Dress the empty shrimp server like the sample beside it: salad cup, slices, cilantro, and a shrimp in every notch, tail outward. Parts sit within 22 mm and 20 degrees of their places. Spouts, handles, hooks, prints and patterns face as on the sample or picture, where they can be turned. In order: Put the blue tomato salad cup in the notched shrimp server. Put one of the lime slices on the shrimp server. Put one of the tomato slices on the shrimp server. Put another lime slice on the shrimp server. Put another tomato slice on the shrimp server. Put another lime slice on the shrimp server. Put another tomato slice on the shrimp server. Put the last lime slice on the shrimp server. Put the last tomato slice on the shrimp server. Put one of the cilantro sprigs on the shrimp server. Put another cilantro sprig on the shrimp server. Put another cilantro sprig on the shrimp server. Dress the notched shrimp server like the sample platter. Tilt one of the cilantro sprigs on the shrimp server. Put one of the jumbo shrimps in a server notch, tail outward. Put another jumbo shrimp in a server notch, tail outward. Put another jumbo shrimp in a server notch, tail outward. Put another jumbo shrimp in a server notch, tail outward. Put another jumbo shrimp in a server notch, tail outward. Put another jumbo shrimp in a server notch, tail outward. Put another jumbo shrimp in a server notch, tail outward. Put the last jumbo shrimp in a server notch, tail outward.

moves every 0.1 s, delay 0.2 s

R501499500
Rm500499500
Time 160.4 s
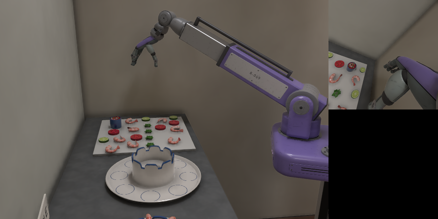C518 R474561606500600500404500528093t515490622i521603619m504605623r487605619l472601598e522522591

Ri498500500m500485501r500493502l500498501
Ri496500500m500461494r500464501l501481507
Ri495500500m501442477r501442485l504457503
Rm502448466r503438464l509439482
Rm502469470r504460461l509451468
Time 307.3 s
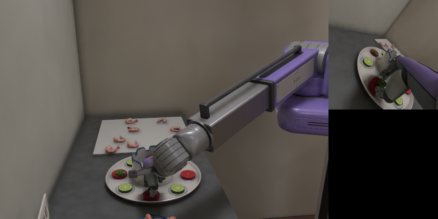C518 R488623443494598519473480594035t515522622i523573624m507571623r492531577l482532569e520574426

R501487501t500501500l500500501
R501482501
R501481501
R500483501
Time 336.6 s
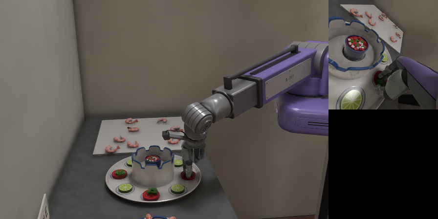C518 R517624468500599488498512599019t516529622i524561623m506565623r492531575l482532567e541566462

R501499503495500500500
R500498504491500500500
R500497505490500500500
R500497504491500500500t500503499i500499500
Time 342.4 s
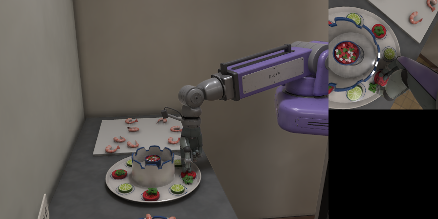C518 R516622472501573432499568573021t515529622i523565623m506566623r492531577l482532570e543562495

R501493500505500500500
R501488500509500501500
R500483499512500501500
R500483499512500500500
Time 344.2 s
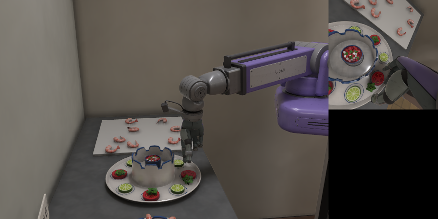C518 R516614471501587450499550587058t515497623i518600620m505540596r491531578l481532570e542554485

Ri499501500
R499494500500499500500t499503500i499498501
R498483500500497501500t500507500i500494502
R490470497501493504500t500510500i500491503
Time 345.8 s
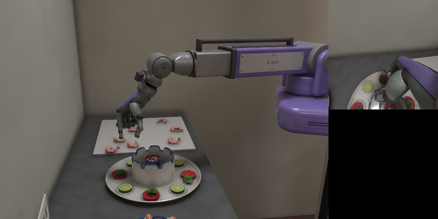C518 R462591467506586450406522527026t515515622i515574623m506536586r491531578l482532570e511544496

R486541516487471512500t500499500i500503500r500500501
R509548516488474510500t500506499i500494500m500499499r500500498l500500499
R520546514489478508500t500502500i500501500m499500500r499500500l500500501
R520539510491484506500t500505499i500498500m500500499r500500499l501500500
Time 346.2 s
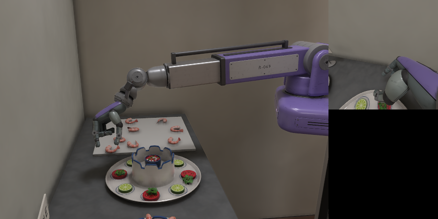C518 R454603471513580441401509490024t515516622i515575623m506536587r492531578l482532570e499562512

R515530507494489503500t500500501i500504500m500501501r500500501l500500501
R509520504497493501500
R504510503t500499500l500500501
R502502501
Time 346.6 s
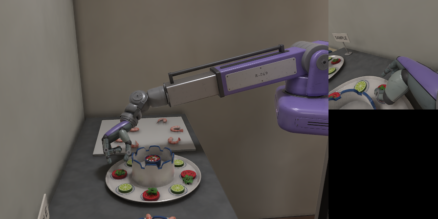C518 R460617474521575437405500469020t515520622i515574623m506536587r491531578l482532570e500577520

Rr500500499
hold
hold
R501506500
R502512500
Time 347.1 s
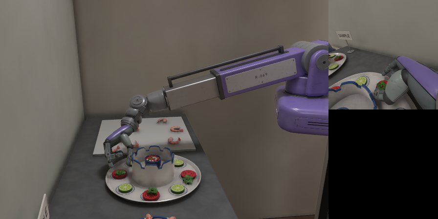C518 R461619474522574437405500467021t515520622i515575623m506537587r491531578l482532571e500578520

R502515500
R501511500
R500506500
hold
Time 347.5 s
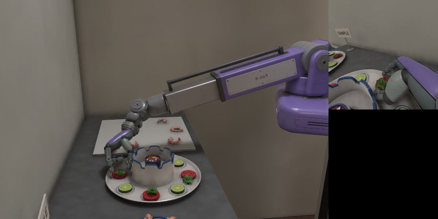C518 R461624474522574437405500467021t515520622i515575623m506537587r491531578l482532571e500582520

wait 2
Rt500503500i500498500
Rt500504500i500497500
Ri500496500
Rt500504500i500496500
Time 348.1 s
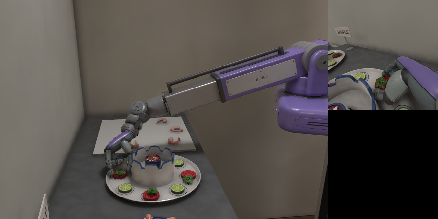C518 R461625474522574437405500467019t515521622i515574623m506537587r491531578l482532571e500583520

hold
Rt500503500i500497500
Rt500503500i500497500
Rt499500500i499500500
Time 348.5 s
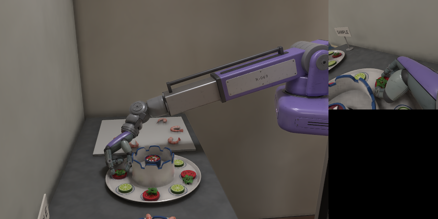C518 R461625474522574437405500467013t515525622i516570623m506537587r491531578l482532571e500583520

Rm500499499l501500499
Rm500499498r500499498
Rt500502500i500497500l501500498
Rm500499498r500499498
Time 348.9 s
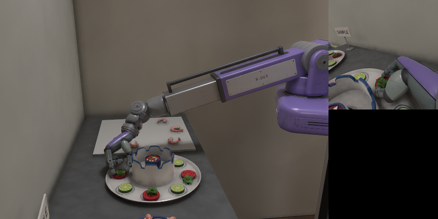C518 R461625474522574437405500467013t515525622i515570623m506536586r492531578l482532570e500583520

Rr500500498
hold
hold
hold
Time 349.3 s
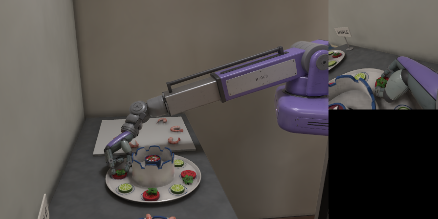C518 R461625474522574437405500467011t515525622i515569623m506535584r492531576l482532568e500583520

Ri500499500
hold
hold
hold
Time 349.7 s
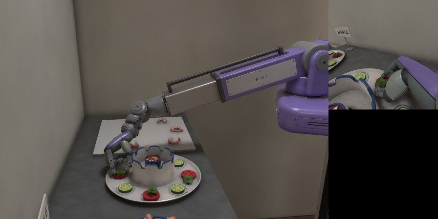C518 R461625474522574437405500467011t515525622i515568623m506535584r492531576l482532568e500583520

hold
hold
hold
hold
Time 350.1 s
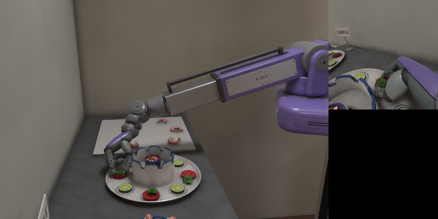C518 R461625474522574437405500467011t515525622i515568623m506535584r492531576l482532568e500583520

R501498501
R501497501
R501495501
R501493501t500503500i500498500
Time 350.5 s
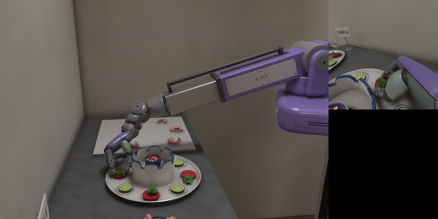C518 R461624474522574437405500467011t515526622i515568623m506535584r492531576l482532568e500583520

R501493500
R501495500i500498500
Ri500498500m500501502r500500502l500501503
Rt500504500i501495499
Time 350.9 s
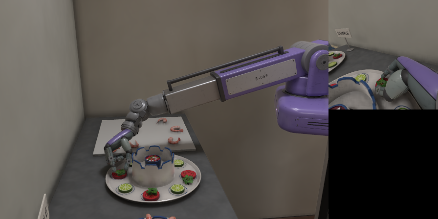C518 R461623474522574437405500467007t515529622i515566623m506535584r492531576l482532568e500581520

Rt500505500i501495499m500501502
Rl500500501
Rt500504500i500502500
Rt499504500i499504501
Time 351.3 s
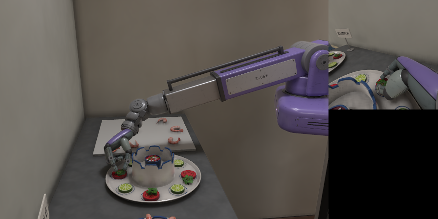C518 R461623474522574437405500467000t515533622i516561622m506536586r492531578l482532571e500581520

Rt499504500
Rt500504500
Rt500504500i500498500
Rt500504500i500496499
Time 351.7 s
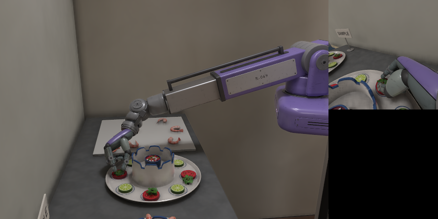C518 R461623474522574437405500467000t515537622i515565623m506536586r492531578l481532571e500581520

Rt500504500i501495499
Rt500505500i500498500
R501496501502501501500i500503501
R501493501505502502500i500503500
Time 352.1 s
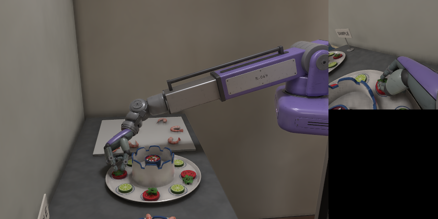C518 R461623474522574437405500467000t515540623i516561622m506537587r492531578l482532571e500581520

R501494500505502502500i500499500
Ri500499500
Ri500501501
Ri500499500
